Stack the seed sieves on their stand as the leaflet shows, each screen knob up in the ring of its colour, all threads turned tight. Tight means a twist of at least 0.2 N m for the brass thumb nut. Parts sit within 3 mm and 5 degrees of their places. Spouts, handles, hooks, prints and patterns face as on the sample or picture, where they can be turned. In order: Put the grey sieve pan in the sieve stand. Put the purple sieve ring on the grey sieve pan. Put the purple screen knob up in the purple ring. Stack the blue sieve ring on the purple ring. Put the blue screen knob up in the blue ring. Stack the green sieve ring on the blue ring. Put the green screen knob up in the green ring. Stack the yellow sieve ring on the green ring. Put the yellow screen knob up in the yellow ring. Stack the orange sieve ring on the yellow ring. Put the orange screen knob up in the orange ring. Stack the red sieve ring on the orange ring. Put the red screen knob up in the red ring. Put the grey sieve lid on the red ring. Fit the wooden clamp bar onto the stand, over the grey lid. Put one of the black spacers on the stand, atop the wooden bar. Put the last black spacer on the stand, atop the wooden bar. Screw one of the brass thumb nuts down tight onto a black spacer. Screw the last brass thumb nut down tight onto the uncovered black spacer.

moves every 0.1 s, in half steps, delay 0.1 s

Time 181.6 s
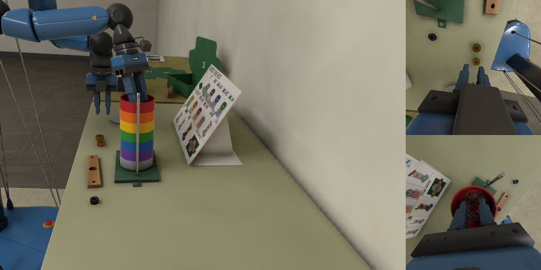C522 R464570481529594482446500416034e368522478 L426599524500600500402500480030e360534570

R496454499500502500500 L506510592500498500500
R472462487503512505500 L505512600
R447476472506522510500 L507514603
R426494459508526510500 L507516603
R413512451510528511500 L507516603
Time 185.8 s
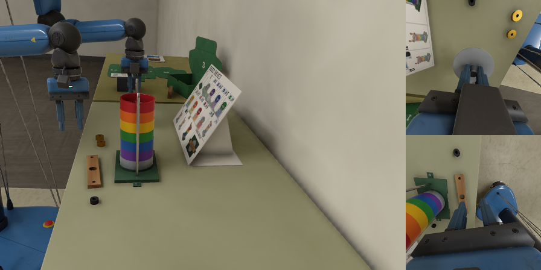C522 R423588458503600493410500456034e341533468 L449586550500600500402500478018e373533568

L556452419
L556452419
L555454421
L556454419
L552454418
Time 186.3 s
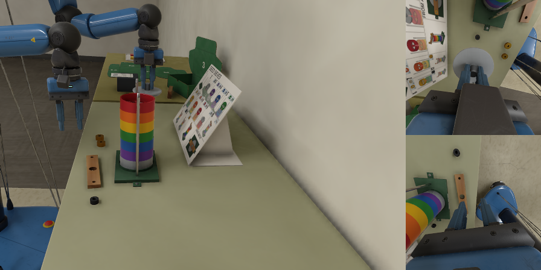C522 R423588458503600493410500456034e341533468 L464573528500600500402500478018e394526557

L548454415
L541456411
L532458407
L512462404
L490466402
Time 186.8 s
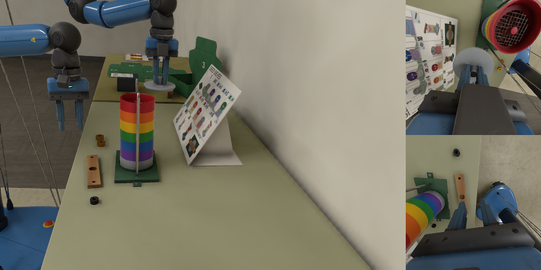C522 R423588458503600493410500456034e341533468 L476561503500600500402500478018e408513541

L459476409
L439488423
L441510446
L458526469
L479524486
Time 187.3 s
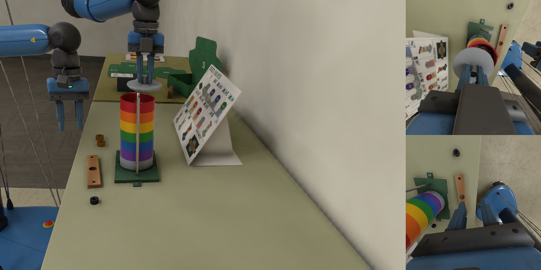C522 R422588458503600494410500456034e341533468 L464559483500600500402500479018e403512533

L493514496
hold
L500502502
hold
hold
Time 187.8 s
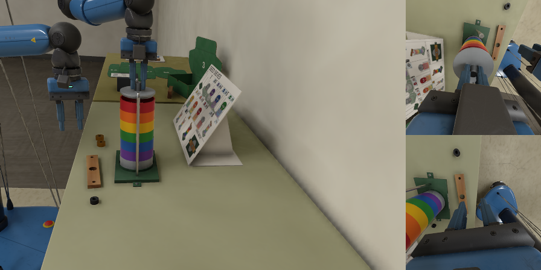C522 R423588458503600494410500456034e341533468 L462562482500600500402500478018e402513534

hold
hold
L500506500
L500514502
L498516501
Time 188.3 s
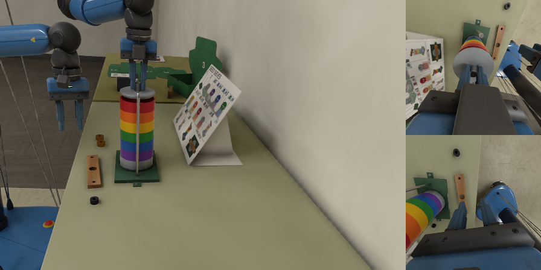C522 R423588458503600494410500456034e341533468 L462563482500600500402500478018e402513534

L498514500
L500510500
L500508500
hold
hold
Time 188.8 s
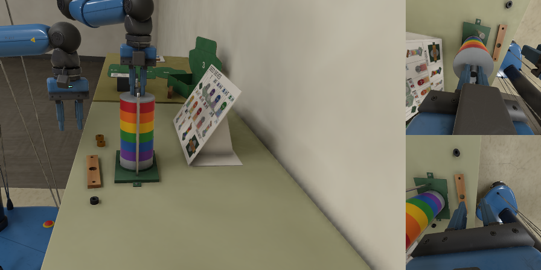C522 R423588458503600494410500456034e341533468 L462566482500600500402500479018e402513534

L500502502500500500522
R502502500500500500528 L500498500
R506516508502502500500 L500486500
R513532516504504501500 L500470500
R523550522504506501500 L500462500
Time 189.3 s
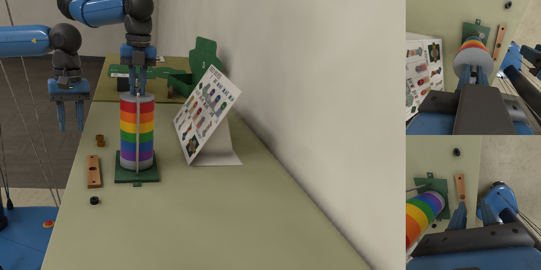C522 R423590459502600495410500457034e343532468 L462564482500600500402500478028e402513534

R530564528504508501500 L503460505
R529572530506510501500 L519468523496500499500
R530572528506510501500 L536482546492500498500
R525560523504508501500 L544506561490502499500
R516544517504506501500 L548528570490502498500
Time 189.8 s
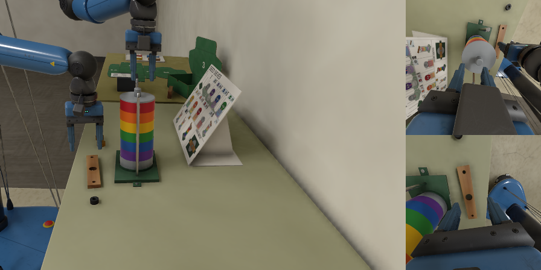C522 R431609467500600499406500465062e355529469 L467557489501600496402500479040e404515539

R508526510 L538548569490500498500
R503512505 L523562566490500498500
L502572558490502498500
R498500500 L487576550490500498500
L479580544492500498500
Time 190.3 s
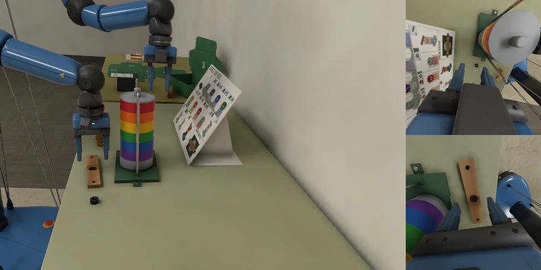C522 R433614469500600500406500467062e358527469 L474573506502599486402500480040e400521551

L471582542492500498500
L467582539492500498500
L468580537492500498500
L469576533492500498500
L470570529492500498500
